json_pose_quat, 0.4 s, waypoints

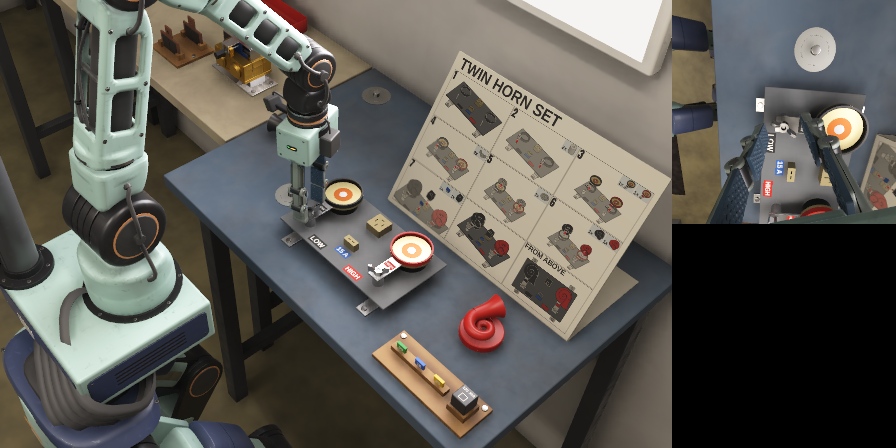R 364 -12 85, -1 0 -100, 94 34 -1, 45. Base. Camera -252 -791 1056, 46 52 -72, 76 -65 1
{"arm": {"position": [0.364, -0.012, 0.085], "rotation": [0.002, -0.576, -0.817, 0.003], "gripper": 0.045}, "base": [0.000, 0.000, 0.000]}

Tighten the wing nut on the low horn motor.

{"arm": {"rotation": [0.003, -0.287, -0.958, 0.002], "gripper": 0.000}}
